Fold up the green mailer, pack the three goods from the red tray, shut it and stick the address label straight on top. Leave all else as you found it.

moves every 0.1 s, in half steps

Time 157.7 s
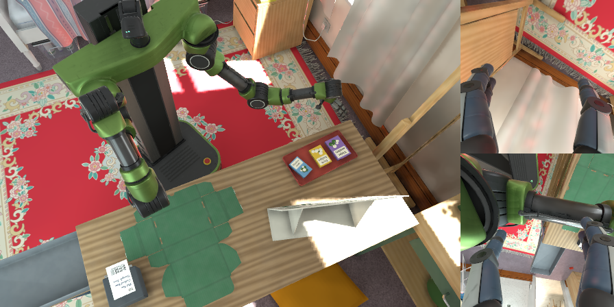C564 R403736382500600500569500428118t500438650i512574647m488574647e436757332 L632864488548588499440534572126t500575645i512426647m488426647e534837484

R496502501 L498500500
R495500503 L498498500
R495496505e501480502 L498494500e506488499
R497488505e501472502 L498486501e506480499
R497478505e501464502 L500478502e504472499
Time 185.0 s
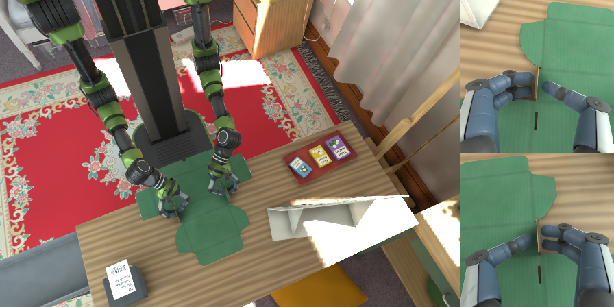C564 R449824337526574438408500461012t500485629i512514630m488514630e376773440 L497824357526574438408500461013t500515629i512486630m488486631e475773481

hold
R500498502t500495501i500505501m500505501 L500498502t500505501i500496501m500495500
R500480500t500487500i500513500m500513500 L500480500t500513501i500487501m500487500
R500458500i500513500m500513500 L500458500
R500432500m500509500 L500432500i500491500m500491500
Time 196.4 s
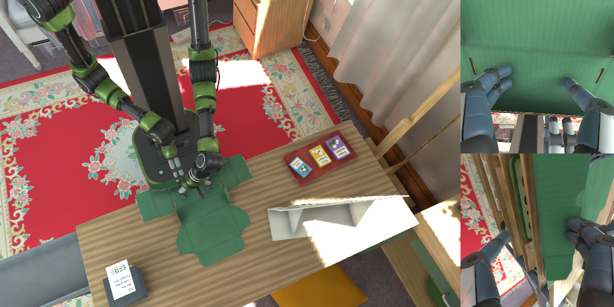C564 R446830383525577441530436429089t500448646i512554646m488553646e369763452 L466828363502600499408501461080t500549645i512452647m488452647e475753452

Ri500492501m500495501
Ri500491501m500494501 Lt500500501
Ri500491501
Ri500490501m500494501 Lm500498500
Rm500493501 Lt500501501
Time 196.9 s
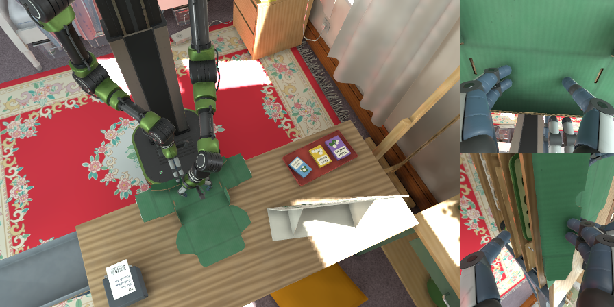C564 R446830382525577441530436430088t500448646i512554646m488553646e369763452 L466828363501600499408501461080t500549645i512452647m488452647e475753452

Ri500489501
Rm500493501 Li500499500
Ri500488501m500492501
L501524506502500500500
R501520496i500487502 Lm500498501
Rm500492502 Lm500498501
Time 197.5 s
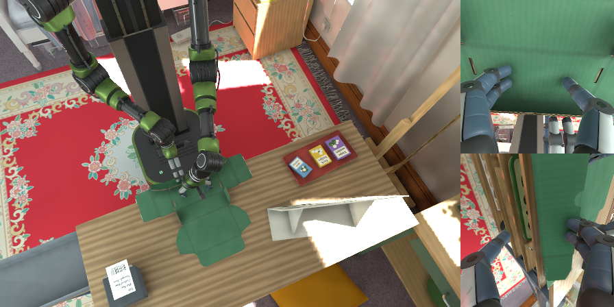C564 R446830382525576441530436430088t500448646i512553646m488552646e369763452 L466828363501600499408500461080t500549646i512452646m488452646e475753453

Ri500486502m500491502
Ri500486501
hold
R494514507501498502500
R480502522488496497500i500486501
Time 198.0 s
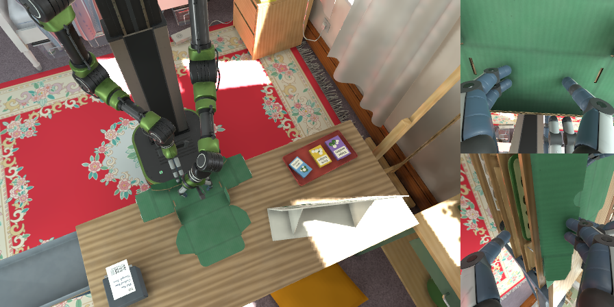C564 R446830382526576440530435430086t500448646i512551647m488551647e368763452 L466828363501600499408500461080t500549646i512452646m488452646e475753452

R456500531479496493500i500486500m500492500
R431504531472498487500i500495500 Lt500502500
R408516523472498487500i500507500
R396528514474500488500i500511500m500502500
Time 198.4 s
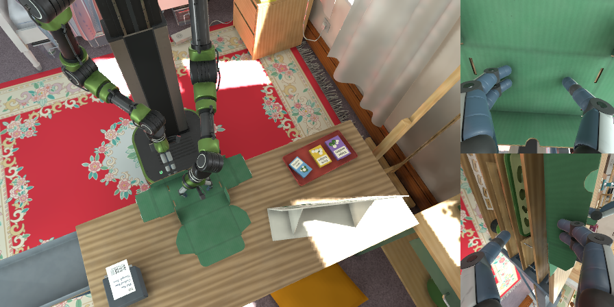C564 R436830387531565431527424441077t500448646i512541647m488543647e355761461 L466828363501600500408500461080t500549645i512452646m488452646e475753453

R410528505480500491500m500506500 Li500498501
R444520501i500505499m500507500
hold
Rm500503499
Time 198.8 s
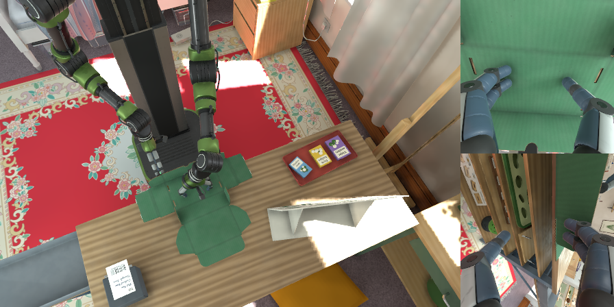C564 R425833387534557425523418448084t500448646i512550647m488549647e347758469 L466828363501600499408501461080t500549645i512452647m488452647e475753453

Ri500501500 Lm500498501
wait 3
Li500498500
R502506499
hold
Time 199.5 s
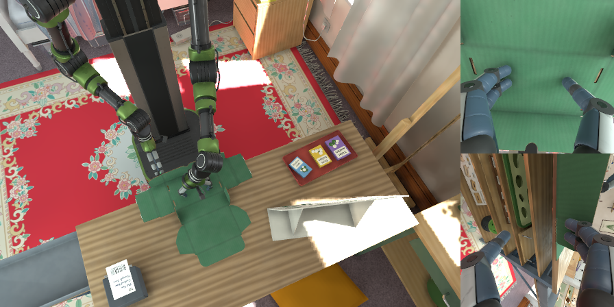C564 R425833387533557425523418448086t500448646i512550647m488551646e347758469 L466828363501600500408501461080t500549645i512452647m488452647e475753453

Lt500503501
hold
Lm500499501
hold
R497504495 Lt500503500
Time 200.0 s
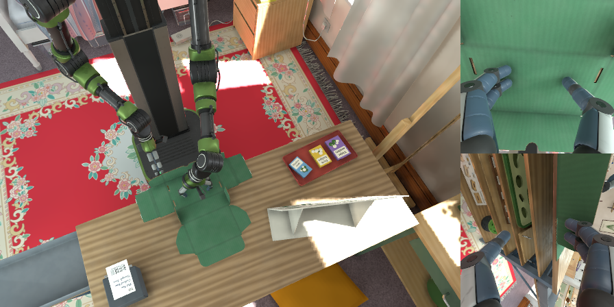C564 R425833387533557425523418448086t500448646i512550647m488551646e347758469 L466828363501600499408500461080t500549646i512452647m488452647e475753453

R483504477
R467502457501496502500
R467498439507478506500
R478490429516458510500
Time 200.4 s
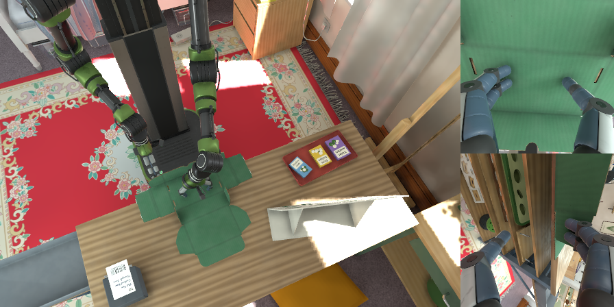C564 R421833381535559427526419448085t500448646i512550647m488551646e351758472 L466828363501600500408501461080t500549646i512452647m488452647e475753453

R501482428528442519500
R522474435537436527500
R546470455543452535500i500504500
R567470479543478537500i500506500 Lt500501500
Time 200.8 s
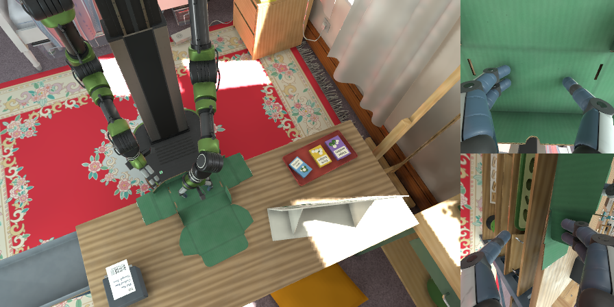C564 R422830372547575453553434447080t500448646i512545647m488545646e363762462 L466828362501600499408500461083t500550646i512451647m488449647e475753452

R580476509537510534500i500508500m500506501 Lt500495500i500504500m500505500
R582484534530534528500i500511500m500509501 Lt500489500i500509500m500512500
R575494549521540517500i500515500m500512501 Lt500483499i500514499m500518499
R561502554512536511500i500515500m500515501 Lt500485500i500512500
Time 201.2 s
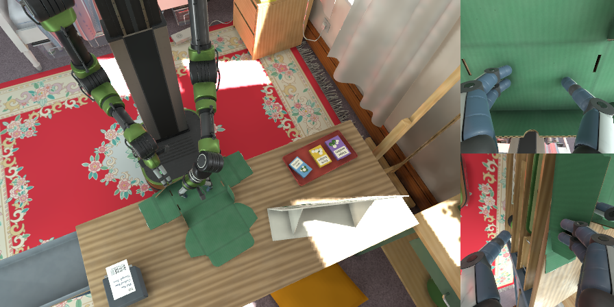C564 R432826377529589464554454430079t500448646i512545647m488542647e371763450 L466828362500600498408499460075t500546645i512455646m488452646e475753453

R543508551505522505500i500513499m500516500 Lt500492500i500506500m500509500
R528508546i500511499m500513499 Lt500499501i500500501m500503501
R517508531i500509499m500510499 Lt500502501i500498501m500499501
Rm500508499 Lt500503501i500497501m500497501
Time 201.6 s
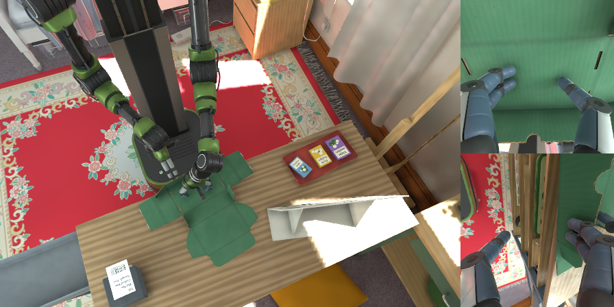C564 R438827384523590463548456424091t500448646i512556646m488555647e371763450 L466828362501600499408500461065t500541645i512459646m488458646e475753453

Ri500503500m500504499 Lt500505501i500496501
Ri500500499m500501499 Li500495500m500496500
R502502500500500500500i500498500m500500499 Lt500506500
Ri500497500m500498499 Li500494500m500495500
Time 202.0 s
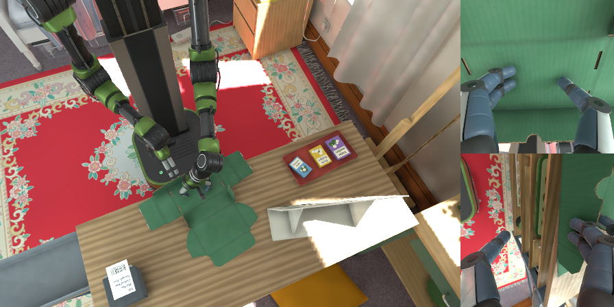C564 R438827385523590463548456424092t500448646i512557646m488556646e371763450 L466828362500600499408500461066t500541645i512459646m488458646e475753453

Ri500495501m500498500 Lm500495501
Ri500494501m500497500 Lt500507501
Rm500497500
R500504500m500497500
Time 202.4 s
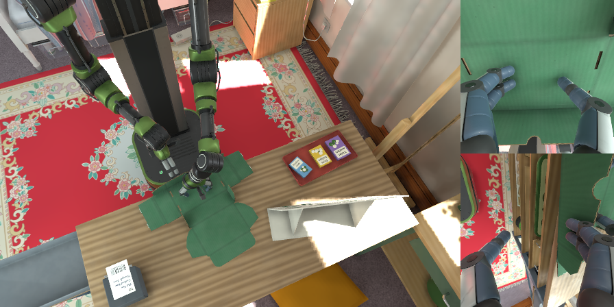C564 R438827385523590463548456424087t500448646i512551647m488553646e371763450 L466828362500600499408500461067t500541645i512457646m488458646e475753453

R500504502i500499500 Lm500494501
Rm500498501
Lt500507500
hold
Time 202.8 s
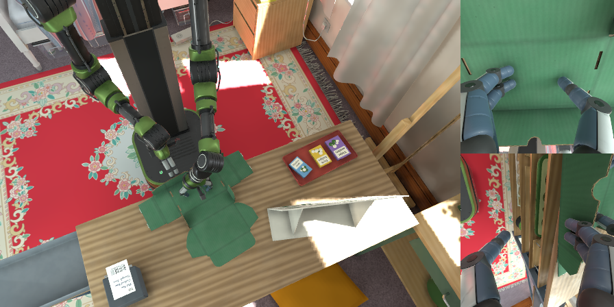C564 R438827385523590463548456424085t500448646i512550647m488551647e370763451 L466828362500600499408500461067t500542645i512456646m488459646e475753453

hold
Li500496501
R490512500487500493500
R472528497468502480500
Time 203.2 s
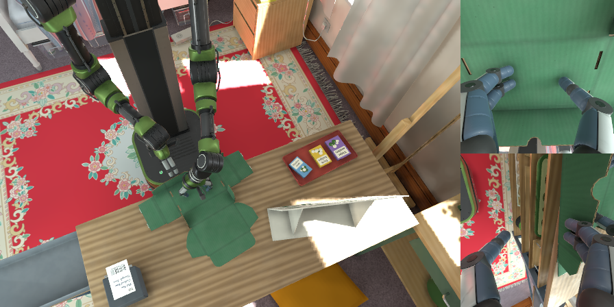C564 R438827385524589461548455425085t500448646i512550647m488550647e370763451 L466828362501600499408500461069t500543645i512456646m488458646e475753453

R453538491454500470500
R438538475454500470500
R432534459461498474500
R429532446468496480500
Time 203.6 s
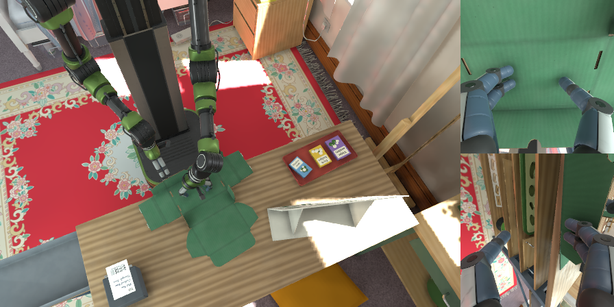C564 R429833381537573442538431438085t500448646i512550647m488550647e358761463 L466828362501600499408501461070t500543645i512455646m488458646e475753452

R428532440471496483500
R429530436475496486500
R439526446480496489500
R461516466487498495500
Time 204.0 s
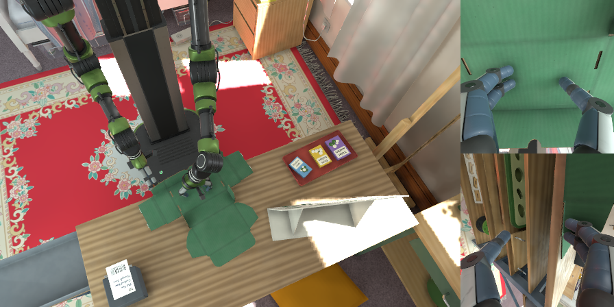C564 R418837371545560434533420450085t500448646i512550647m488550647e360760469 L466828362501600499408501461070t500543645i512456646m488458646e475753453

hold
hold
hold
hold
hold
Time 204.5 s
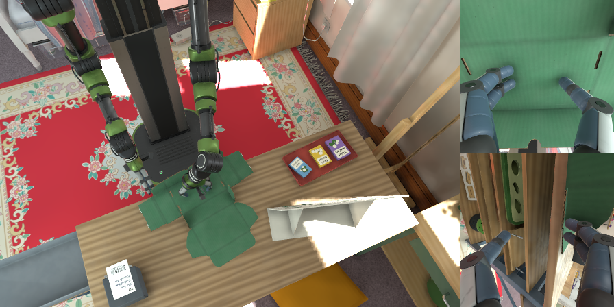C564 R416838369546558432533418453085t500448646i512550647m488550647e361760470 L466828362501600499408501461070t500543645i512456646m488458646e475753453

hold
R502502499
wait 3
R502504499
R505502495500498500500
R506500491
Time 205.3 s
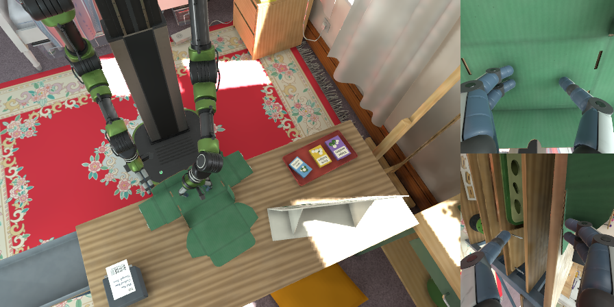C564 R416838369546558432533418453085t500448646i512550647m488550647e361760469 L466828362501600499408501461070t500543645i512456646m488458646e475753453

R507500489
R507500487500496500500
R507500487500494500500
R507498487502494500500
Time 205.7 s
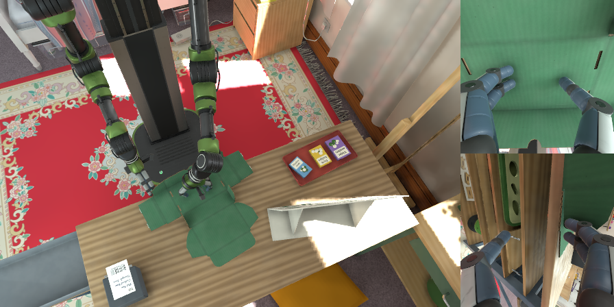C564 R417837367547558433534418453085t500448646i512550647m488550647e362761468 L466828362501600499408501461070t500543645i512455646m488458646e475753453

R507498487502494500500
R508498485503492503500
R508498485503490503500
R507498487503490503500i500502500
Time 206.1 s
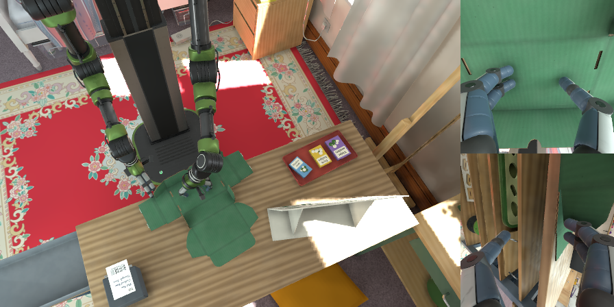C564 R418836365550559436537419454084t500448646i512549647m488550647e363761465 L466828362501600499408501461070t500543645i512456646m488458646e475753453

R507498487505490503500
R510496486505490505500
R510496486505488505500i500503500
R511498488507488506500i500503500
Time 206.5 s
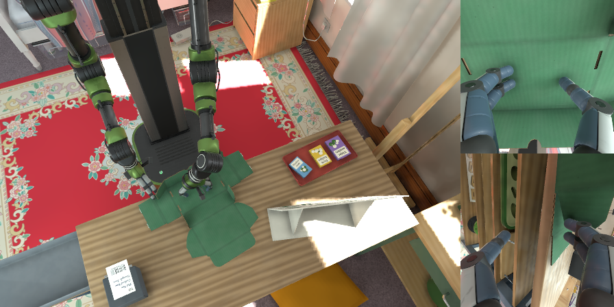C564 R419835363552562441541421454084t500448646i512549647m488550647e365762462 L466828362501600499408501461070t500543645i512455646m488458646e475753453

R511496488507488506500i500503499
R511496490507490506500i500503499
R508498492505492505500i500503499
Ri500504500
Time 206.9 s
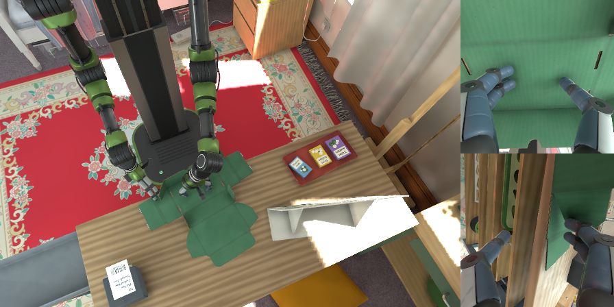C564 R421834361554565447547424454085t500448646i512550646m488550647e367762459 L466828362501600499408501461070t500543645i512455646m488458646e475753453

R502502499i500504500
hold
hold
R514488495508486508500t500507500i500493501m500493500
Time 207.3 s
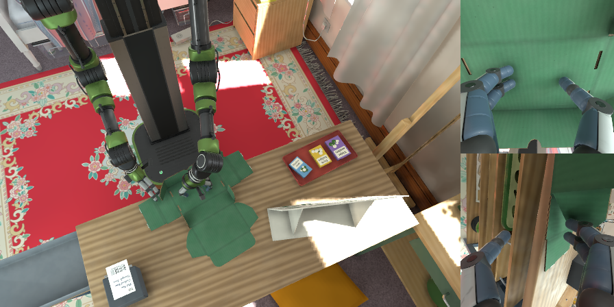C564 R421834361554566448548425454085t500448646i512551646m488550647e367762458 L466828362501600499408501461070t500543645i512455646m488458646e475753453

R529476492514474518500t500511500i500488501m500489500
R541464491519468525500t500511500i500488500m500489500
R546464499522470528500t500511500i500489500m500488500
R551466510524486528500t500512500i500488500m500488500
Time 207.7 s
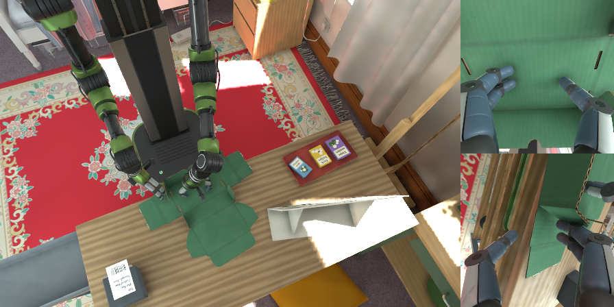C564 R427829361551578464565438456057t500462646i512536647m488536647e371763450 L466828362501600499408501461070t500543645i512455646m488458646e475753453

R554470523524504528500t500512500i500488500m500488500
R555478538520524527500t500512500i500488500m500487500
R555484546519536523500t500513500i500489500m500487500
R550492551513540515500t500504499i500497499m500497499
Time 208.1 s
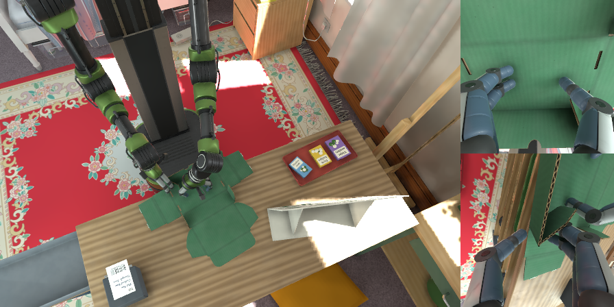C564 R436825367534589469566454440028t500477646i512522647m488522647e376762443 L466828362501600499408501461070t500543645i512455646m488458646e475753453

R543498551507540506500t500508497i500494498m500494498
R530502548502534500500t500511496i500490497m500492497
R519504542500528498500t500513496i500489497m500490497
R510504535500524498500m500493498
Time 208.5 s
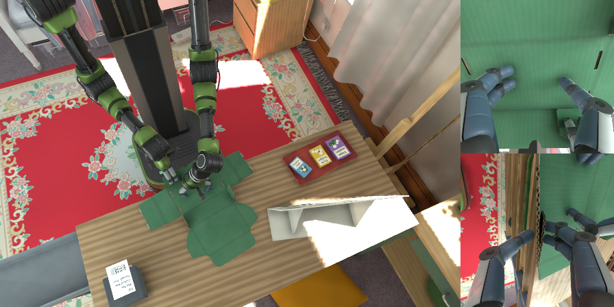C564 R440825374526589464553455428009t500488642i512515645m488514644e377762444 L466828362501600499408501461070t500543645i512455646m488458646e475753453

R507504532499522498500t500503500i500495499m500497500
R505502524t500502500i500494499m500497500
Rt500503499i500493498
R501504504500502500500t500505499i500491498m500495499
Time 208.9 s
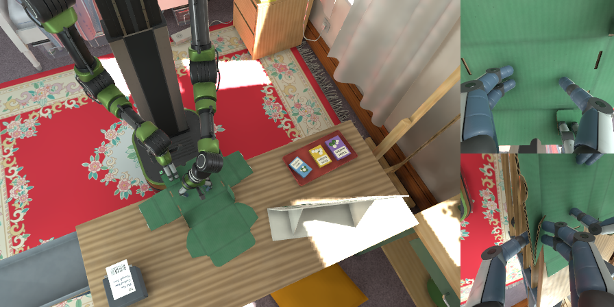C564 R441824378524589461546454424008t500489642i512515645m488512644e375762446 L466828362501600499408501461070t500543645i512455646m488458646e475753453

Rt500505498i500490497
Rt500505498
Rt500506498i500490497m500495499
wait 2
R503500497m500495498
R506496491 L502520509502498500500
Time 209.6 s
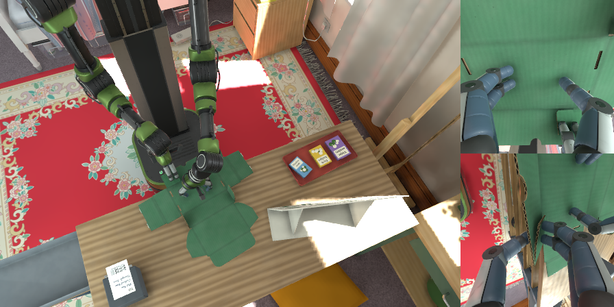C564 R441824377524589461546454424006t500489643i512514646m488511645e375762446 L466828362501600499408501461070t500543645i512455646m488458646e475753453

R510494486t500507497i500490497m500494498 L507514506502492500500
R512494482i500490497 L514504501502486500500
R513494480 L520492494500478500500
R512496484t500503500i500493498m500498500 L523482489500476500500
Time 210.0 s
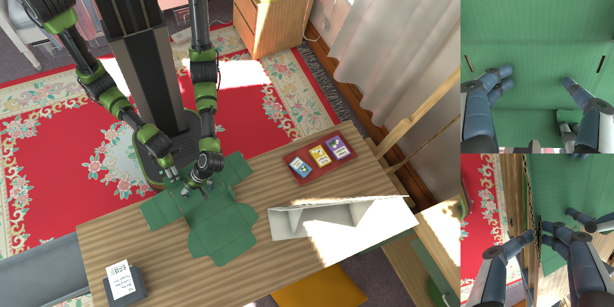C564 R443823374524589461546454424005t500490642i512513646m488511645e377762444 L468828362501600500412501453078t500548645i512453647m488453647e475753453

R507498498500504500500t500502500 L514482493500486502500
R499500512500510500500t500503500m500496499 L501488502500498502500t500501500m500499500
R496500524500514500500t500504498 L492498508500508500500
R494502527500516500500 L487500509500510500500
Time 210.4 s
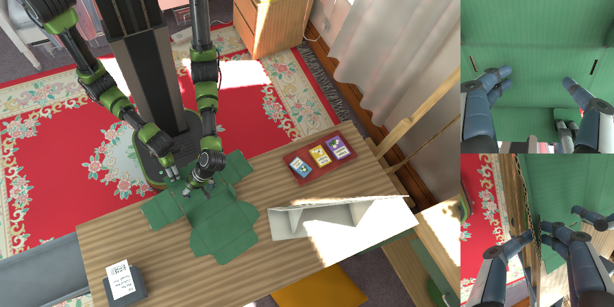C564 R443822376521589460542455421005t500489643i512512646m488511646e377762444 L469825362500600500412500452079t500549645i512453647m488453647e476754454

R494502527500516500500 L488502507500512500500
R494502523500516500500 L488502507500512500500
R498502516 L490504508500512500500
L490504508500512500500
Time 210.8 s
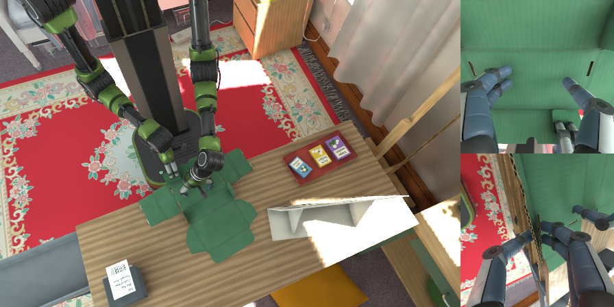C564 R442822379518589458536455418005t500489643i512512646m488511646e375762446 L467825363500600500409501458080t500549645i512453647m488453647e475754454

L492508506
Rt500505499m500495498 L497514505
L500520502
L500522502
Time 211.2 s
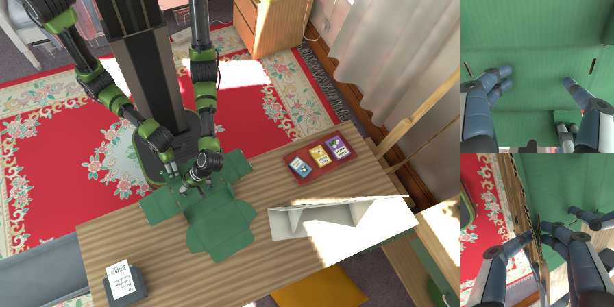C564 R442822379518589458536455418005t500489643i512512646m488511646e375762446 L466827363500600500408501460080t500549645i512453647m488453647e475754454

R500502502 L500522500
L500520500
L500520502
Rt500507497i500493497m500493497
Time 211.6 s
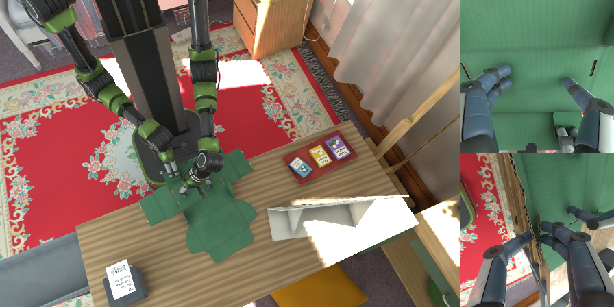C564 R442822380518589458536455418005t500489644i512512646m488511646e375762446 L466828363501600500408501460080t500548645i512451646m488451646e475753453

Rt500508497m500492497
Rt500509496i500492497m500491496 Li500501500
Lt500501501
Rt500505498i500495498m500494498
Rt500506498i500494498 Lt500502501
Rt500505498i500495498 L501516502
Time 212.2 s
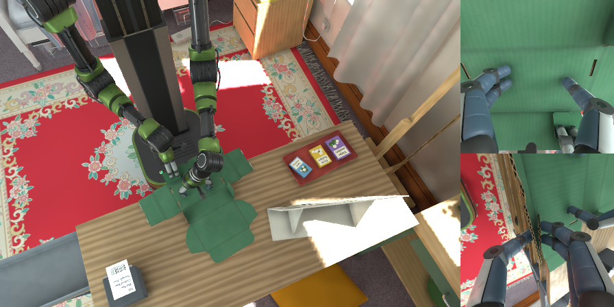C564 R442823380518589458536455418005t500490644i512512646m488511646e375762446 L466828363500600500408500460080t500548645i512451646m488451646e475753453

R503500497 L501498502m500502501
R504500493 L501480502i500502501
R504500493 L500478502
L500482502i500500501m500499500
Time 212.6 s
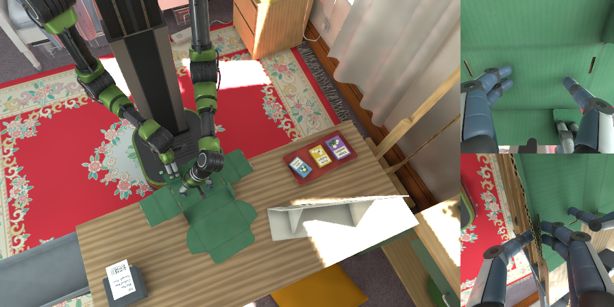C564 R443822378518589459536455418005t500490644i512512646m488511646e376762446 L467826363500600500408500460080t500550646i512453647m488453647e475754454

Lt500499500i500499500
hold
hold
hold
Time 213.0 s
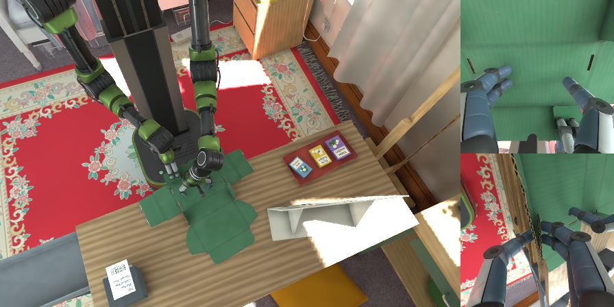C564 R443822378518589458536455418005t500490644i512512646m488511646e376762446 L466825364500600500408500460081t500550646i512452647m488452647e475754455

hold
hold
L498502500
hold
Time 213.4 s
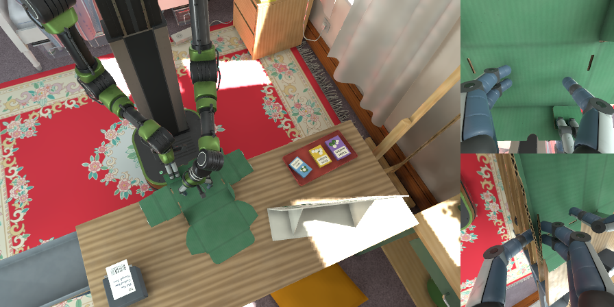C564 R443822378518589458536455418005t500490644i512512646m488511646e376762446 L466825363500600500408501460081t500549646i512452647m488452647e475754455

hold
L500502500
R500502502
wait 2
B499504500
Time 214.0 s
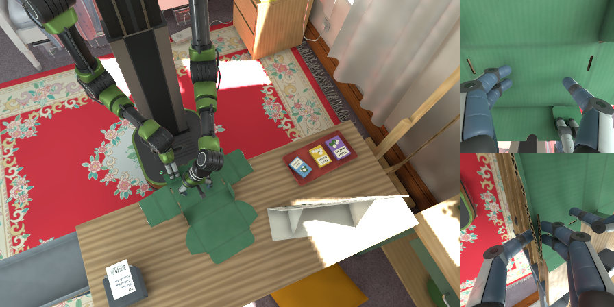C564 R443822378518589458536455418005t500490644i512512646m488511646e376762446 L466825363500600500408501460081t500549646i512452647m488452647e475754454

B497514500
B494525500
B493527501
B495518501
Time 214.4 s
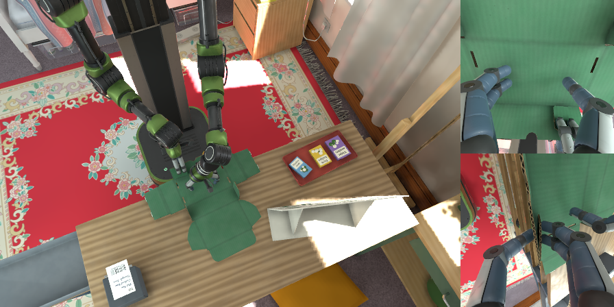C564 R451822385517589458536455418005t500490644i512512646m488510646e382762451 L475825370500600500408500460081t500549646i512452647m488452647e481753459

hold
hold
hold
hold
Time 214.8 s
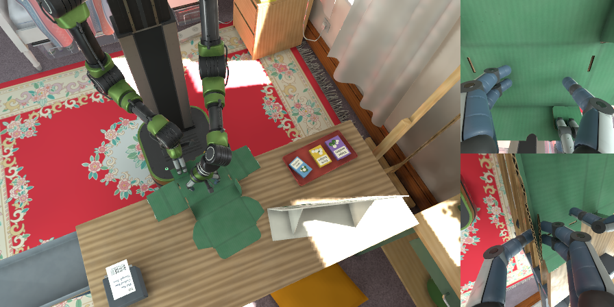C564 R450822383518589459535455418005t500490644i512512646m488511646e383762452 L473825368501600501408501460081t500549646i512452647m488452647e483754460

hold
hold
hold
hold
